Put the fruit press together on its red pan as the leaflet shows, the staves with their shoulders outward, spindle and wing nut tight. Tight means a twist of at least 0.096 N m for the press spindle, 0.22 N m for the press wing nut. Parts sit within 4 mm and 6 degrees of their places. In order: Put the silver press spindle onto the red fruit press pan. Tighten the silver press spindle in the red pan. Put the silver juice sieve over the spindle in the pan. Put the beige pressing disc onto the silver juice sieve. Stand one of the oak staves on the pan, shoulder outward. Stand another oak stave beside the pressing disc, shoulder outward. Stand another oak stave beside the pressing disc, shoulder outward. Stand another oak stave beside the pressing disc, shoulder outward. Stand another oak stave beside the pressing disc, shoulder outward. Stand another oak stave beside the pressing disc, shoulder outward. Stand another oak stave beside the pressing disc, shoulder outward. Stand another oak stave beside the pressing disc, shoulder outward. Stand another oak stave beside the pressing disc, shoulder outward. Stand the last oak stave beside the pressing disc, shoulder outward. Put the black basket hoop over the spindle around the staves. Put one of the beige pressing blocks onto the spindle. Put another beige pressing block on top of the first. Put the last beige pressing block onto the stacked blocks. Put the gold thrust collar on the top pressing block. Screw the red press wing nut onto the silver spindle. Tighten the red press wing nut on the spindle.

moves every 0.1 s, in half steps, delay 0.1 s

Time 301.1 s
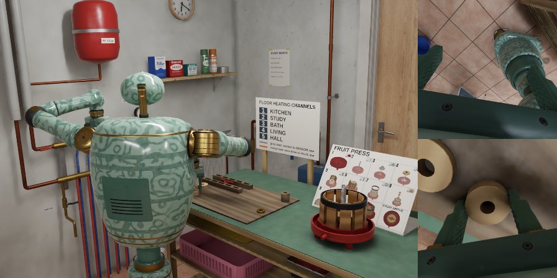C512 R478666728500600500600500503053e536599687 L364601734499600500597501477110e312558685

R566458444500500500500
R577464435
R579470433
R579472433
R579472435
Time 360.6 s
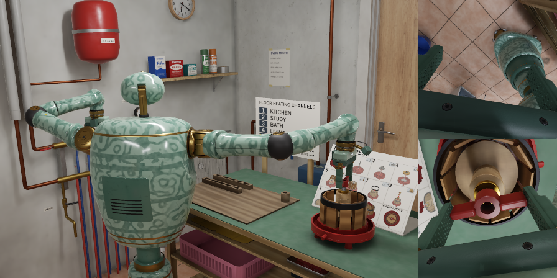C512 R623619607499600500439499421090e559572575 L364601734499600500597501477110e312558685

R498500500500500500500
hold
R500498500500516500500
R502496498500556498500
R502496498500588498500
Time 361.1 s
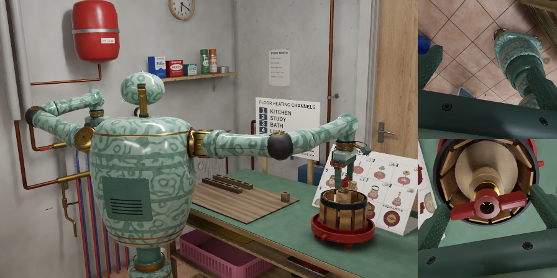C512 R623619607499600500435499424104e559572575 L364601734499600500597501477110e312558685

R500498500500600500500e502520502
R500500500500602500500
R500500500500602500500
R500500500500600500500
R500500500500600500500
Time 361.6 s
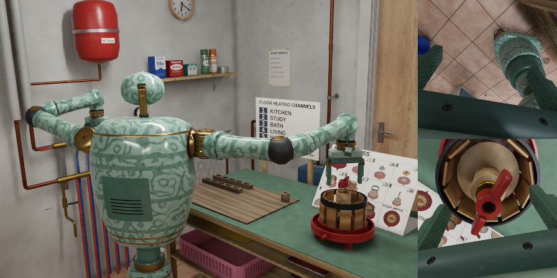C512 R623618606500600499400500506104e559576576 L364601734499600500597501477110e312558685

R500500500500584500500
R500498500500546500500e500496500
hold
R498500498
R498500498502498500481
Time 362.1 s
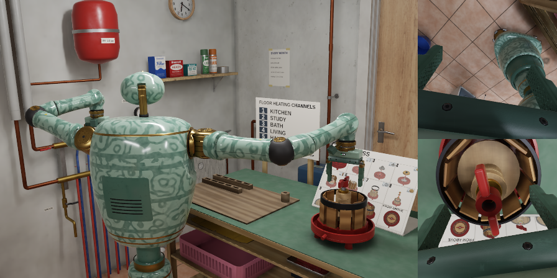C512 R623618607500600499421501561104e560577576 L364601734499600500597501477110e312557685

hold
R500500500500500500500
hold
R492498497500494500500
R469498485500480500500
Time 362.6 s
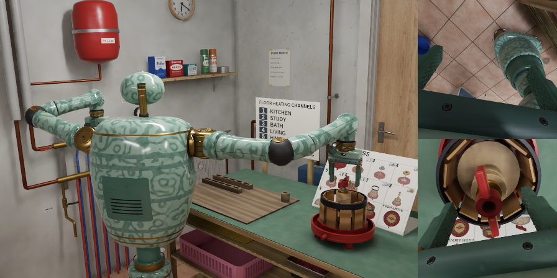C512 R623618606500600500421500561085e559577576 L364601734499600500597501477110e312558685

R444498479500468500500
R422498482500464500500
R418500501500464500500
R435500534500462502500e476508478
R465500557500462502500
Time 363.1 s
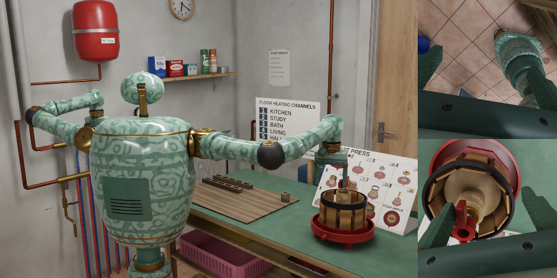C512 R607618603501600499407501537085e549578564 L364601734499600500597501477110e312558685

R505500564500464502500
R540500551500464502500
R568502518500464500500
R575502480500464500500
R563502440500464500500
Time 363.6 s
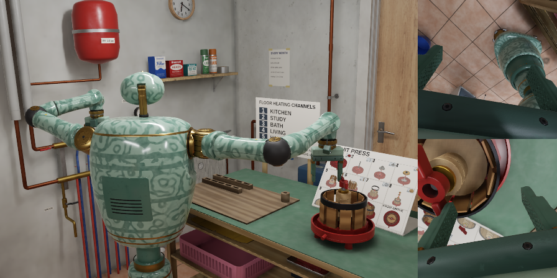C512 R611619616500600499400500502084e556575571 L364601734499600500597501477110e312558685

R539502414500464498500e489490489
R500500406500464498500e467498463
R463500417500466498500
R437500445500466498500
R436498475498470500500
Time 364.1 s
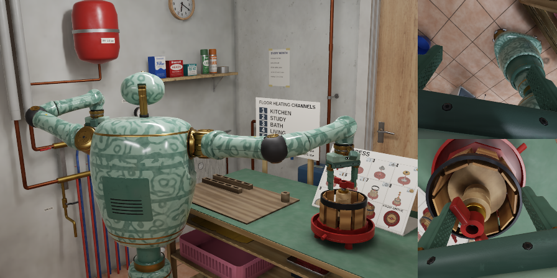C512 R617619596500600500405500467085e551573566 L364601734499600500597501477110e312558685

R461498493498484500500
hold
hold
hold
R482500526500486500500
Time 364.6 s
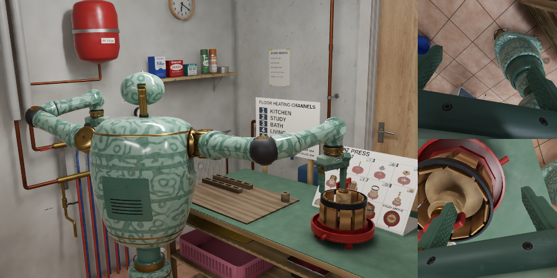C512 R608619593500600499411500455085e544572560 L364601734499600500597501477110e312558685

R470500553500470500500
R498500566500464500500e526502520
R534502565500462502500e550500542
R568502540500464502500e557496553
R587502507502464500500
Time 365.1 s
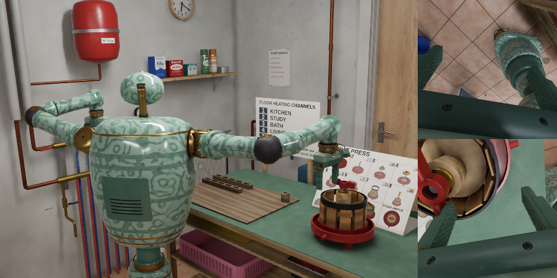C512 R608620605500600499425499433084e549572565 L363601734499600500597501477110e312558685

R583502465502464500500
R567502432500464498500
R531500415500464498500
R493500414500464498500
R458500435498464498500
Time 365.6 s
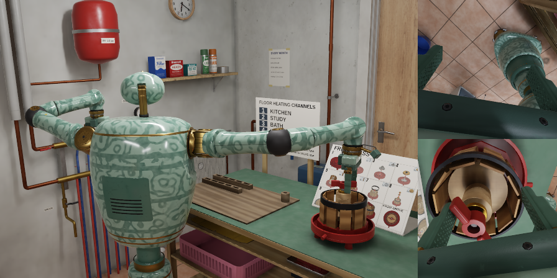C512 R626620595499600500453500412085e557569574 L364601734499600500597501477110e312558685

R437498467498464498500e443500443
R441498513500466498500
R456500550500464500500
R494502573500464502500
R531502578500464502500
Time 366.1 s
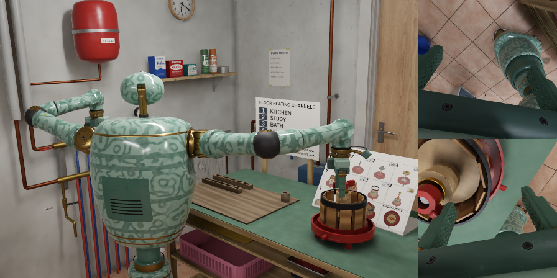C512 R613620592501600499486499401084e547568563 L364601734499600500597501477110e312558685

R567502561500464502500
R589502531500464500500
R589502488502464500500e552510572
R574502454502464500500e539514561
R538502431500466498500e516506525
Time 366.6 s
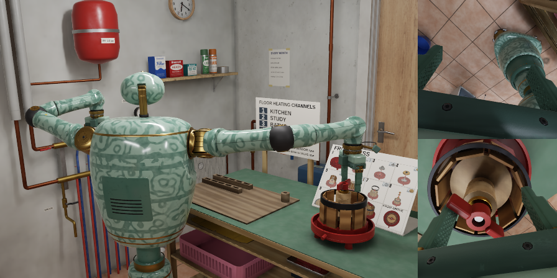C512 R630621603499600500522500402085e562567581 L364601734499600500597501477110e312558685

R504500423498466496500e488500481
R469496438498464496500e465488445
R441498471500464498500e448488426
R437500515500466500500e453490442
R448500555500464502500
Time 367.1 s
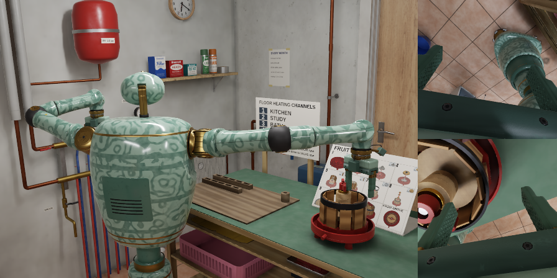C512 R629621588501600500554499416085e558567575 L364601734499600500597501477110e312558685

R479500582500464502500
R507500588500466502500
R513502555500480502500
R506502520
hold
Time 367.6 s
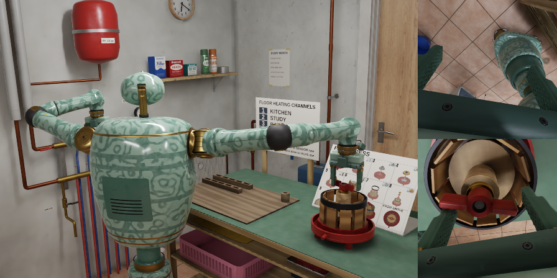C512 R624622605500600499576499435085e558565576 L364601734499600500597501477110e312558685

hold
R500498500502500500485
hold
R500500498
hold
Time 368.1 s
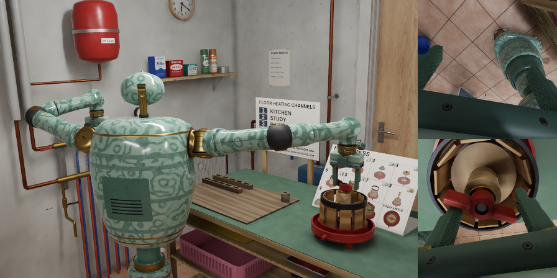C512 R624622606500600500576500435070e559565576 L364601734499600500597501477110e312558685

R498500500500502500500
R494498504500516500500
R493498507500532500500e498508494
R494500504500554500500e498512494
R498500502500570500500
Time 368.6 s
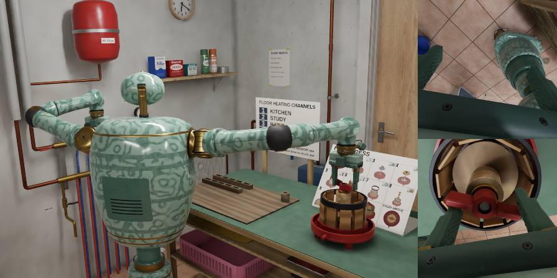C512 R623622606500600500567500426069e558566576 L364601734499600500597501477110e312558685

R500500500500576500500
R500500500500578500500e500512498
R500500500500578500500
R500500500500574500500
R500500500500552500500
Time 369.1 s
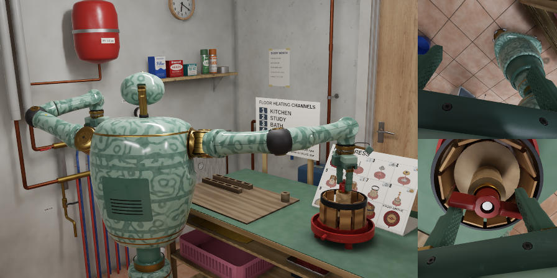C512 R623622607500600500502500400070e558569575 L364601734499600500597501477110e312558685

R500500500500530500500
R500500498500520500500
R500500498500516500500
R500500498500516500500e502508500
R500500500500518500500
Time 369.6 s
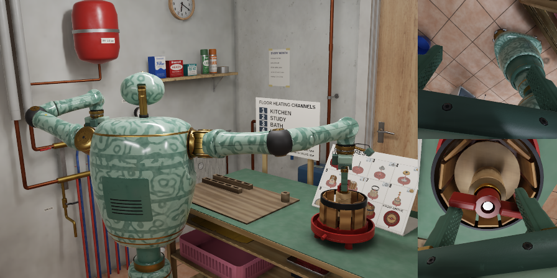C512 R623622607500600500469500405070e558569575 L364601734499600500597501477110e312558685

R500500500500518500500
R500500500500518500500
R500500498500518500500
R500500498500518500500
R500500498500518500500
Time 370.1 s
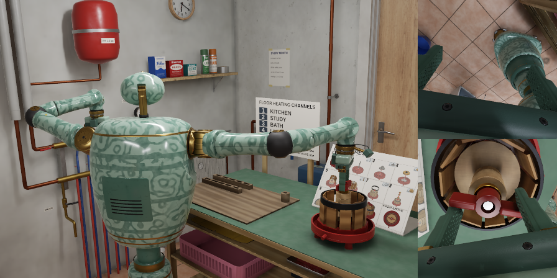C512 R623622607500600500453500412070e558571575 L364601734499600500597501477110e312558685

R500498500500520500500
R500498500500532500500
R500500500500546500500e502512500
R500500498500552500500
R500500498500552500500
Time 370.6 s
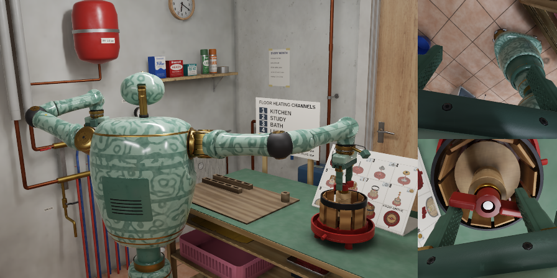C512 R623622607500600500430500429070e558572575 L364601734499600500597501477110e312558685

R500500498500552500500
R500500500500550500500
R500500500500480500500
hold
hold
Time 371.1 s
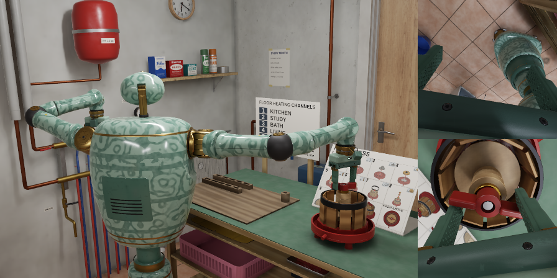C512 R623622607500600500413500450070e558572575 L364601734499600500597501477110e312558685

hold
hold
R500498498500518500500
R500498500500536500500e498512498
R500500500500542500500
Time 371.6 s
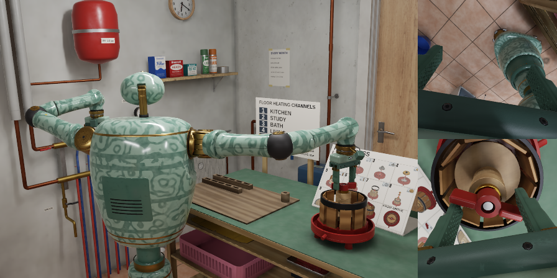C512 R623622607500600500411500454070e558572575 L364601734499600500597501477110e312558685

R500500500500540500500
R500500500500526500500
hold
hold
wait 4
R500500500500510500500
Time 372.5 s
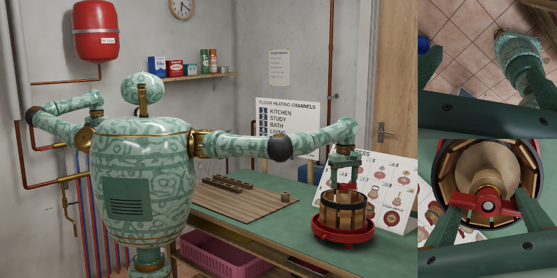C512 R623622607500600500403500475070e559574575 L364601734499600500597501477110e312558685

R498500500500518500500
R498500500500514500500
hold
R500500500
hold
hold
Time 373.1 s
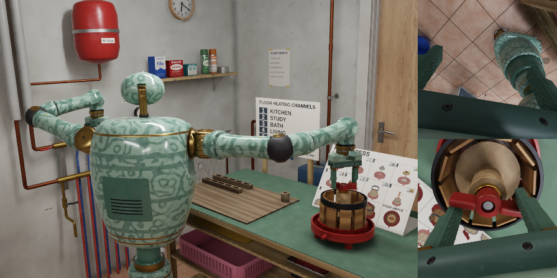C512 R623622607500600500402500482070e559574575 L364601734499600500597501477110e312558685

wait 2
R500496500500490500500
R500488500500478500500
R500472500500484500500
R498454498
R496434500e501474506
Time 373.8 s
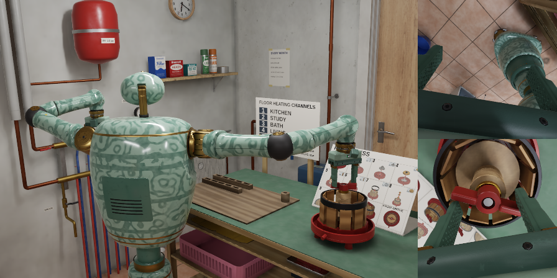C512 R623619607500600500404500471070e559572575 L364601734499600500597501477110e312558685

R488426501
R464436505
R438450507
R416472509502500502500
R405490512e456512450
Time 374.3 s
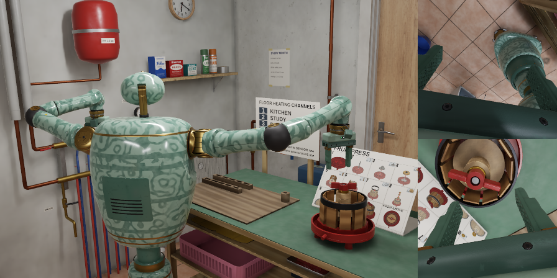C512 R615602608501600499404501471070e555564572 L364601734499600500597501477110e312558685

R403498514e458518455
R405500512e459516461
R419500511500500502500
R439500509
R464502505
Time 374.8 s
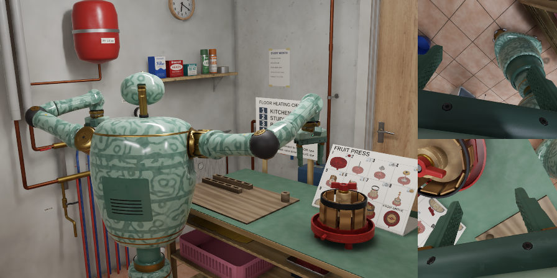C512 R590600611501600500404501471070e543568561 L364601734499600500597501477110e312558685

hold
hold
hold
hold
hold
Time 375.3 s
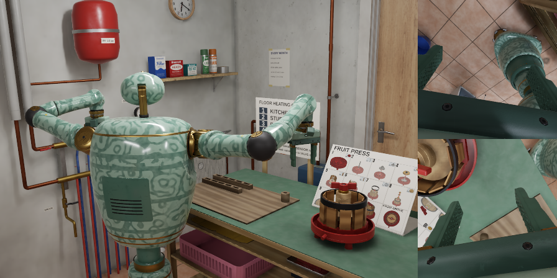C512 R586601612500600500404500471070e542568559 L364601734499600500597501477110e312558685

hold
hold
hold
hold
hold
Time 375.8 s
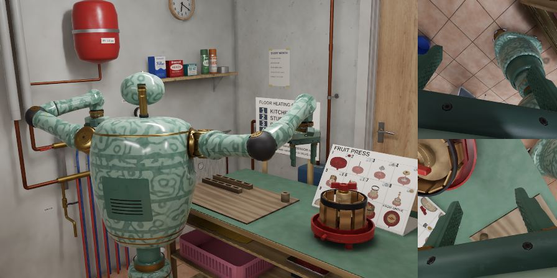C512 R586601612500600500404500471070e542568559 L364601734499600500597501477110e312558685

hold
hold
hold
hold
hold
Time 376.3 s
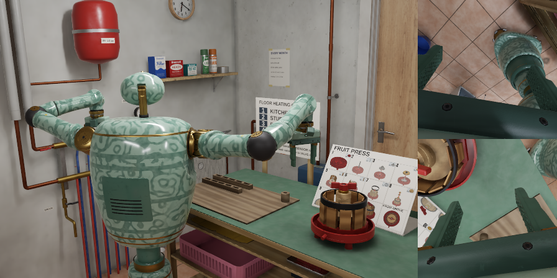C512 R586601612500600500404500471070e542568559 L364601734499600500597501477110e312558685

done
